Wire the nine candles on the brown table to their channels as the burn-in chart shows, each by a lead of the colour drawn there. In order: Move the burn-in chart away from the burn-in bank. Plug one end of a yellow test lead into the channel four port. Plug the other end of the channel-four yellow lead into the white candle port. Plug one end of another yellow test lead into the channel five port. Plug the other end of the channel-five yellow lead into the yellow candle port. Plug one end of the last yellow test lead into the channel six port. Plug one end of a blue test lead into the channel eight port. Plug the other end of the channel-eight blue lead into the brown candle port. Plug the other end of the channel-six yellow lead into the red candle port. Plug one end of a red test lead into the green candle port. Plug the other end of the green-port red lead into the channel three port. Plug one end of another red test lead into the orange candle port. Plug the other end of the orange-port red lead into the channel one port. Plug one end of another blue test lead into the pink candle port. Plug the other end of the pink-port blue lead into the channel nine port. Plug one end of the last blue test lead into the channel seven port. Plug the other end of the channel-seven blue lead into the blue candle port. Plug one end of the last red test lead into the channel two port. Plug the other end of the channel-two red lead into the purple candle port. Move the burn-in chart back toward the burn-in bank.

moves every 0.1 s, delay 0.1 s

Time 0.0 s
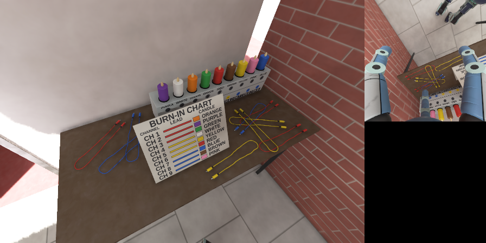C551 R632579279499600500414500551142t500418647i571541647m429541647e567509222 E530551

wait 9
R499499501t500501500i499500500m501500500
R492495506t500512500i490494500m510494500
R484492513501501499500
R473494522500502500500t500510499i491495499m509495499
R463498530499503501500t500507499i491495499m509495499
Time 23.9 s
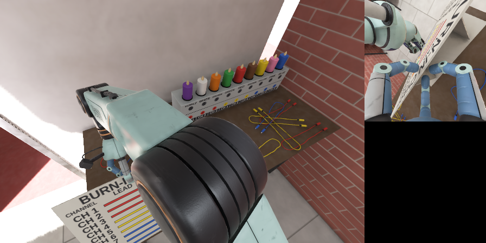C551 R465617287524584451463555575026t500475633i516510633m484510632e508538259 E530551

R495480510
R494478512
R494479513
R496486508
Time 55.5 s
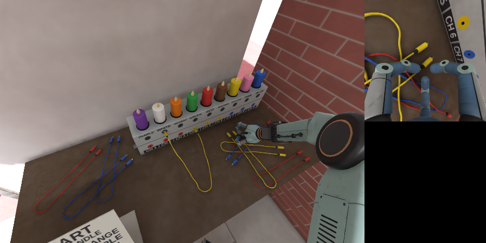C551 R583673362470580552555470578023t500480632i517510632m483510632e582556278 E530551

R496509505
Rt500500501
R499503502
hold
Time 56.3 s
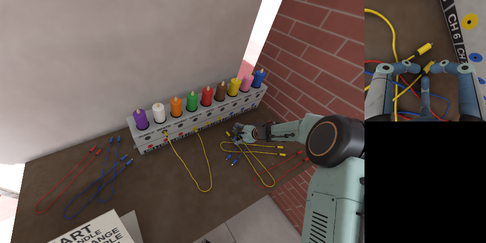C551 R581676365470580552556471577023t500481632i517510632m483510632e581559280 E530551

Ri496498500m504498500
Rt500504500i496497500m504497500
Ri496497500m504497500
Rt500504500i496497500m504497500
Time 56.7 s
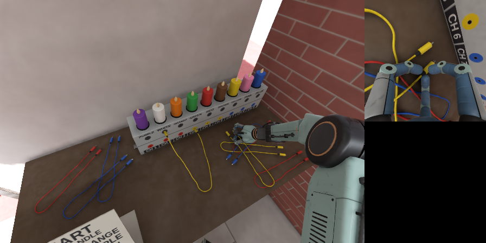C551 R581676365470580552556471577013t500486632i512507633m487508633e581559280 E530551

Rt500504500i495498500m504497500
Rt500502501i500501500m500500499
Rt500504497i494497496m506497496
Rm506496496
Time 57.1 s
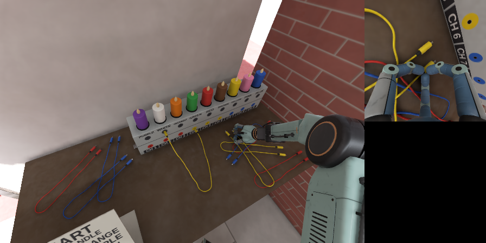C551 R581676365471580552556470577007t500489633i510506633m490506634e581559280 E530551

hold
R500498500t500504497i495497498m506496496
R500494500t500505497i495497498m507496496
R500490500i495497498m508495495
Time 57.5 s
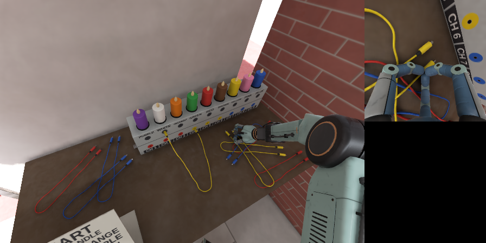C551 R581676365471580552556470577004t500489633i507504631m490506633e581559280 E530551

R500487500t500506496i495497497m508495494
R500484500i495497497m508494494
R500483500t500507495i494497496m509494493
R500482500t500508495m510493492
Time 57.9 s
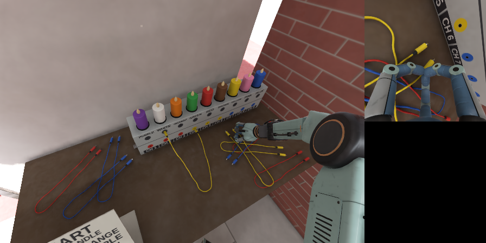C551 R581671365471580552556470577001t500490633i505503630m491506633e580555278 E530551

R500486500i493496495m511493491
R500493500
Rt500509494i492495494m512492490
hold
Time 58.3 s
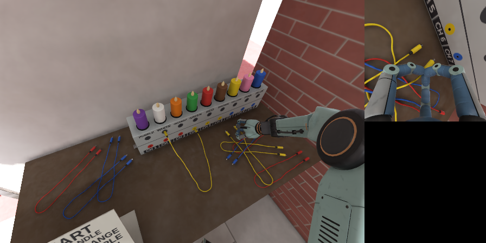C551 R581665365471580552556470577001t500490633i505503630m492506633e580552276 E530551

Rt500510493i491495493m514491489
R500496499t500511492i490494492m514491488
R500486498501500500500i489494491m515490487
R499475494503501500500t500512491m516490486
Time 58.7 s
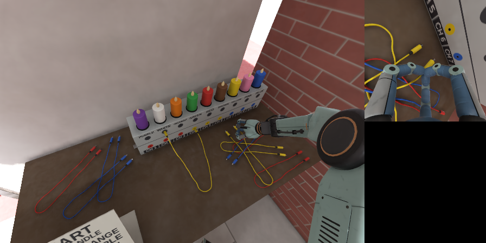C551 R581665365471580552556470577001t500490633i505503630m492506633e580551276 E530551

R496466486504503500500i488493490
R488465478504505502500t500513490m517489485
R476473473504506504500i487492489m518489484
R466486475504506504500t500514489i486492488m518488483
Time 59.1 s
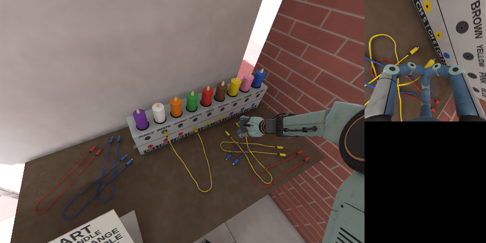C551 R579652359472577558560467573001t500490633i504503630m492506633e577539268 E530551

R457500486503505503500
R453512500502503502500t500513490i487493489m517489484
R455522514502500501500
R461528522t500514489i486492488m518488483
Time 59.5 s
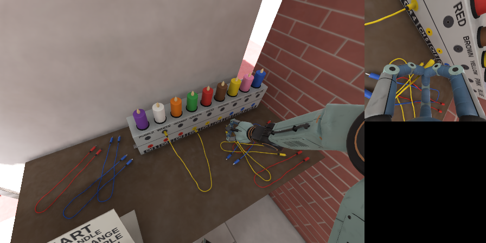C551 R562650354474573564566466567001t500490633i504503630m492506634e569533265 E530551

R470529524501498501500
R478526522501498501500t500516488i485491486m520487481
R487521517501498500500t500517486i483490483m521486478
R494514511t500518485i482489482m522486477
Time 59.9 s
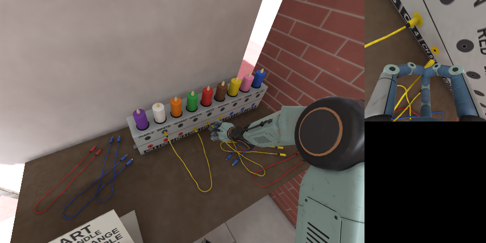C551 R548662363472572564565466568001t500490633i504503630m492506634e563544276 E530551

R498506505t500517486i483490483m522486478
Rt500514490i487492489m518488484
Rt500513490m517488484
hold
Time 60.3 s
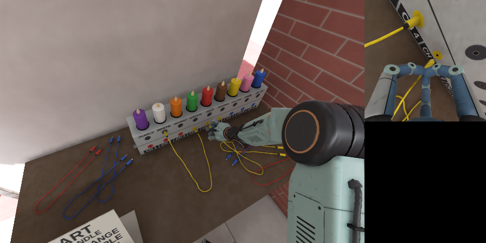C551 R546666366471571564564465568000t500491633i504503630m492506634e562548279 E530551

R500500501
R498500504500501500500
R496500506499502500500
R496500507499502499500
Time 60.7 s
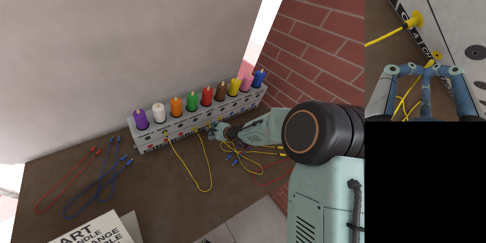C551 R546666366471571564565465568000t500491633i504503630m492506634e562548279 E530551

R498500506
R498500505
R497500505
R497500506t500514489i486492488m518488483
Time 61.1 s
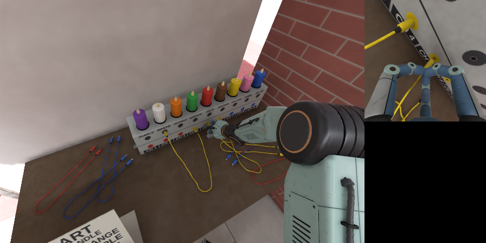C551 R545666369473572564565465567000t500491633i504503630m492506634e561549280 E530551

R496500508t500516487i484491485m520487480
R495499509t500517486i483490483m522486478
R495499510t500518485i482489482m523485476
R496499510
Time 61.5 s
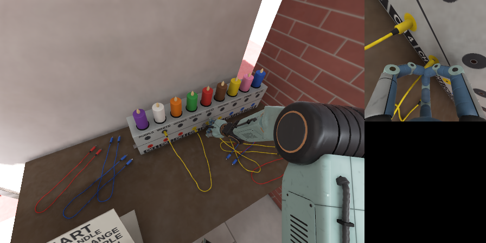C551 R544666370473573563565465567000t500491633i504503630m492506634e560550281 E530551

R497500506
R499500503
R500500501
R501500499
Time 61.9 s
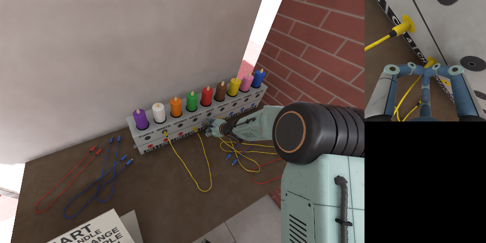C551 R543666371473572564565465567000t500490633i504502630m492506634e560550281 E530551

R501500498
R501500498t500517486i483490484m521486478
Ri482490483m522486477
Rt500518485i481489482m523485476
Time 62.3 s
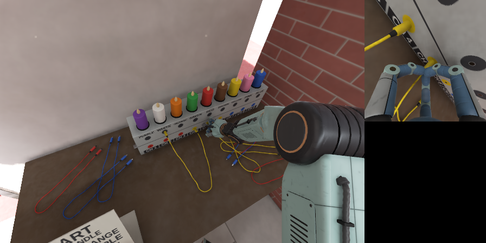C551 R544666370473572564565465567000t500491634i504503631m492506634e560550280 E530551

hold
Ri482489482
R501500499t500512489i488493488m516489483
Rt500499495i502501497m502497493
R502499496t500490500i512507502m492503498
R504498492t500489501i513508503m490504499
R505494489t500491501i510506503m490505501
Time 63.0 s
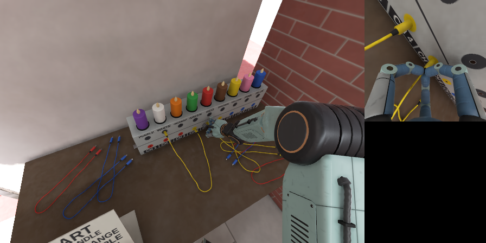C551 R544666369473572564565465567010t500485632i510506631m489507631e560549280 E530551

R506491487t500497500m496502501
R506485488
R507480488
R511474486
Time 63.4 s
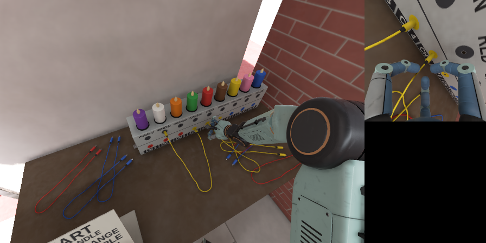C551 R547660364473572564565465567024t500480633i517510632m483510632e562544276 E530551

R517470482499500500500
R528475480497501499500
R539484479496502499500
R544498482494502498500
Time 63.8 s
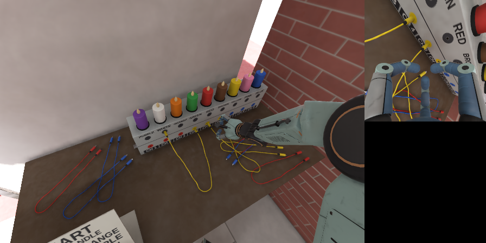C551 R557649357475574563566466567024t500480633i517510632m483510632e565534267 E530551

R544511486493502498500
R535522492495502498500
R524528497496502498500
R513525501
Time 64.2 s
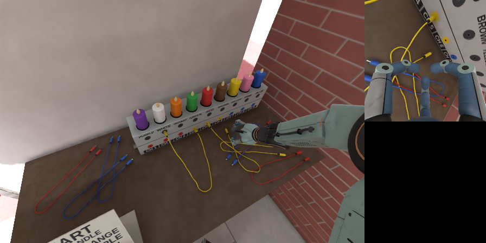C551 R573655351478579558567469568024t500480633i517510632m483510632e572534265 E530551

R504519503
R501510503
R500503501
hold
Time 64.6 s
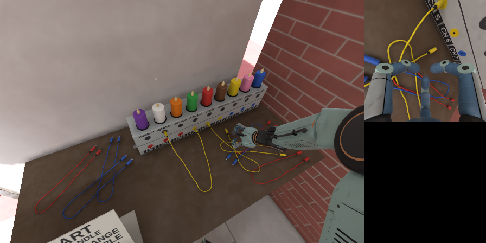C551 R575662352479580557567470568024t500480633i517510632m483510632e575540269 E530551

hold
R497505507500502500500
R494511514500504500500
R492515519500505500500
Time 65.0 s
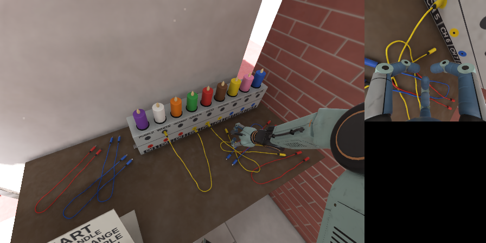C551 R575663354480580557569470566024t500480633i517510632m483510632e574541270 E530551

R491517521500506500500
R491517521500507500500
R492517520500507500500
R494516517500506500500
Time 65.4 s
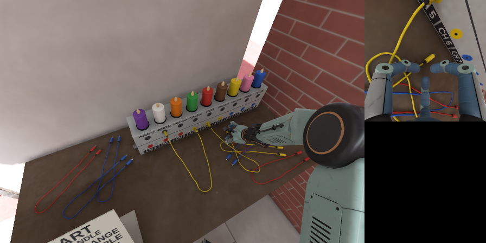C551 R571671363485580558574470560024t500480633i517510632m483510632e571548277 E530551

R496513514501505500500
R498510510
R499507507
hold
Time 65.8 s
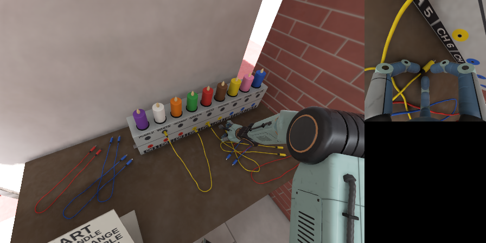C551 R570676368488580559578470555024t500480633i517510632m483510632e569555281 E530551

R500503502
hold
hold
Rt500505501i496498500m504497500
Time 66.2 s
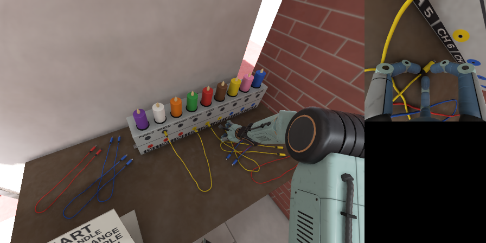C551 R569676368488580559578470556023t500481632i517510632m483510632e569555282 E530551

hold
R501504502i496497500m504497500
R501503502t500504500i496497500m504497500
Rt500504500i496497500m504497500
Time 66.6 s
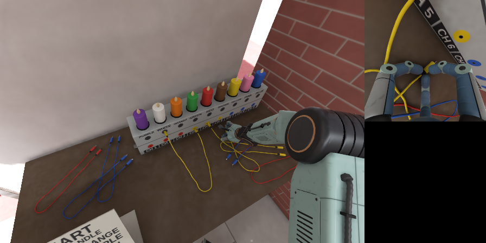C551 R569676368488580559578470556013t500486632i513508632m487508632e569555282 E530551

Rt500504500i496498500m504497500
Rt500504500i496498500m504497500
Rt500500499i499500500m501499500
Rt500503497i495498496m505497496
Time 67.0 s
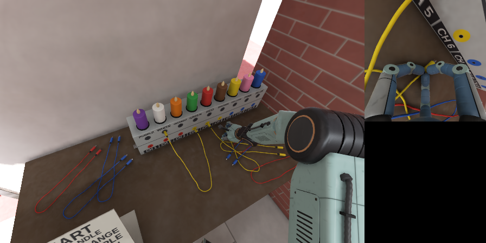C551 R569677368489580559578470555007t500490633i511506633m490506633e569556282 E530551

hold
R500499501
R500495501
R501491501t500504497i497498499m506496495
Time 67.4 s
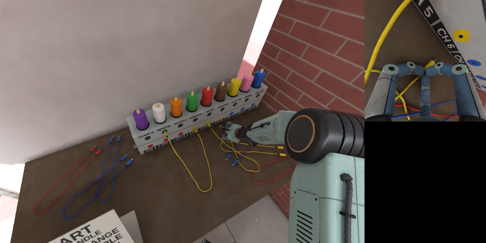C551 R569676368489580559578470555004t500489632i508505630m491506633e569555282 E530551

R501488500t500505497m506495495
R500485499t500505497i496498498m507495495
R500483499t500506497i496498498m507495494
R500483500t500506496i495497497m508494493
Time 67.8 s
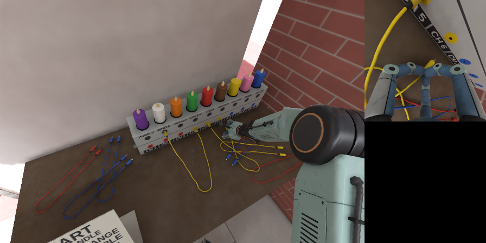C551 R569670369489580560578470555002t500490632i506503629m492506632e569552280 E530551

R500485500499500500500
R500490500t500507495i494496496m510493492
hold
Rt500509494i493496495m511492491
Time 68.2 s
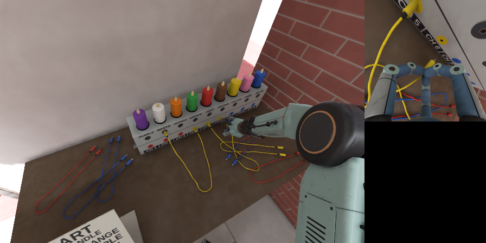C551 R570665369489580559578470555001t500490632i505503629m492506632e568548277 E530551

Ri492495494m512491490
R500498500
R501490500502500500500t500510493i491495493m513491488
R504479501503499500500t500511492i490494492m514490487
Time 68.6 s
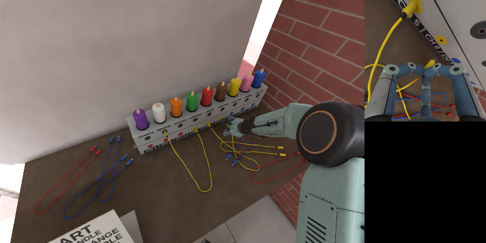C551 R570665369489580559578470555001t500491632i505503629m492506633e568548277 E530551

R512469503505497501500
R522464506506494503500t500512491i489494491m515489486
R530469511505491503500
R533477516503488503500
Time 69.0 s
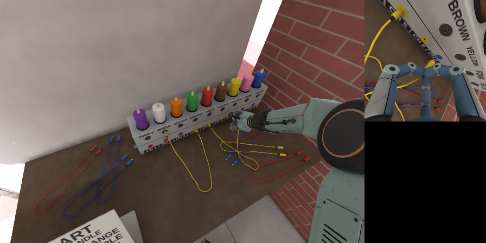C551 R575653370484575564576468557001t500491632i505503629m492506633e571542272 E530551

R526488521500488501500
R516496525499490499500
R504501524501493499500
R497503519502496499500
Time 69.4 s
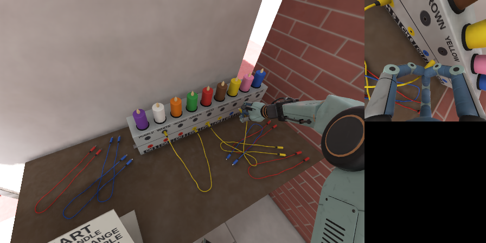C551 R585646380472574561565468569001t500491632i505503629m492506633e579548274 E530551

R496502510
R498501503
hold
R500500500501500500500
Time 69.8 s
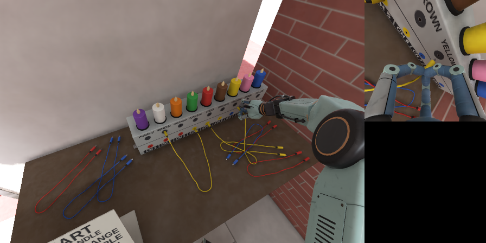C551 R584647384471573561563466570001t500491632i505503629m492506633e579553277 E530551

hold
hold
R497500504
R495499508500501499500
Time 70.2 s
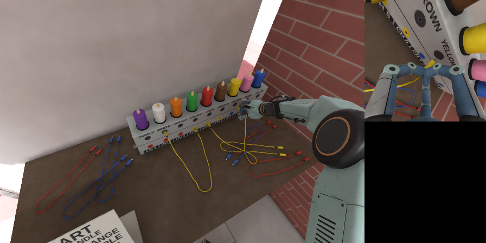C551 R584647384471573562563466570001t500491632i505503629m492506633e579553277 E530551

R496499508
R497500506
R498501505
R498500505
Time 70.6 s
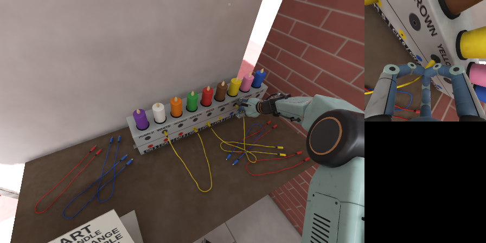C551 R582647387472573562563465569001t500491632i505503629m492506633e577554279 E530551

R497500506
R496500507t500513491i488493490m517489485
R495500509t500515489i486492488m519488482
R495499510500499500500t500516488i485491486m521487480
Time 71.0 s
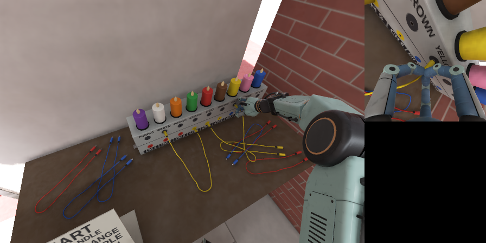C551 R582647389472573562563465569001t500491632i505503629m492506633e577556280 E530551

Rt500517487i484490485m521486479
R497500505500500500500
R498500502
R499500500
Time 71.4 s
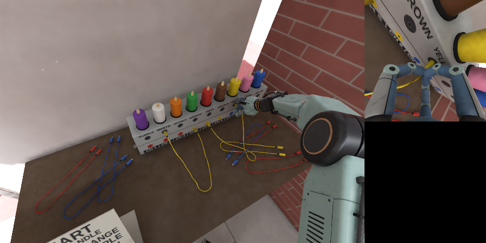C551 R581647390472574562563466570001t500491632i504503629m491506633e577557281 E530551

R500500498
R501500497
Rt500516487i485491486m521487480
Rt500517487i484490485m521486479
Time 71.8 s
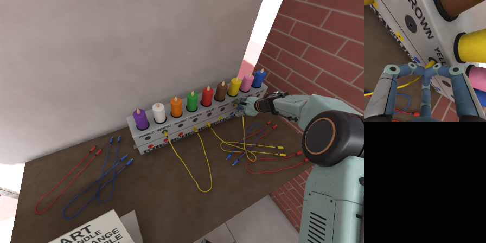C551 R582647389472574562563466570000t500491633i505503630m492507633e577556279 E530551

Rt500517486i483489483m522485477
Rt500517486
Ri482489483
hold
Rt500518485
Rm522485476
Rt500515487i484490485m520486479
R500499500t500505494i495496494m509492489
R501499499t500493500i508504501m496500497
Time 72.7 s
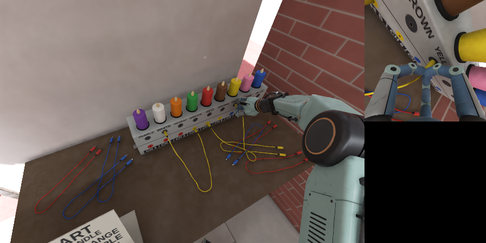C551 R582647389472574562563466570000t500492633i505503630m492507634e577556280 E530551

R502499495t500489500i513507503m491503499
R504496490t500488500m489504500
R506492487t500494500i507504502m493504501
R508489485
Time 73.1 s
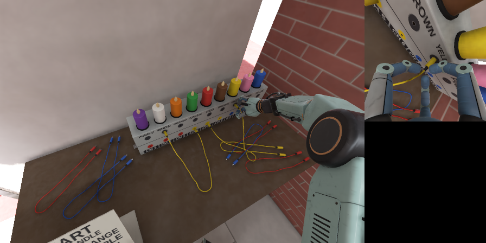C551 R583646386472574562563465570022t500480633i516509633m484509632e577554278 E530551

R510485483499502500500
R513486479500505503500
R518489475501508509500
R520495475504512513500
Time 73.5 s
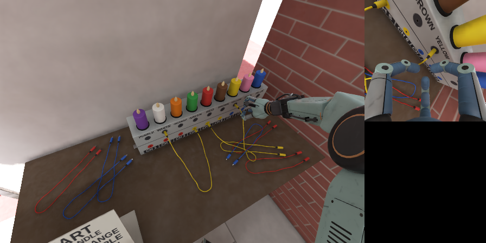C551 R587641380473573563566466567024t500480633i517510633m482510632e579546273 E530551

R518500480507515516500
R515503484508517516500
R513504486509518514500
R512505487509519511500
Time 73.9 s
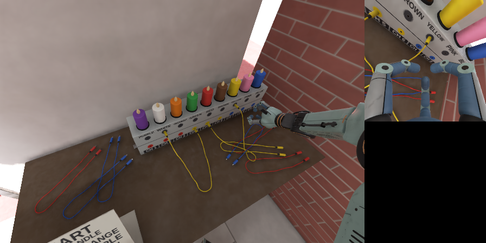C551 R595640370474559576587480545024t500480633i517510633m482510632e583542267 E530551

R511505488508520509500
R511506489507521506500
R510506490506522503500
R509506491505522500500
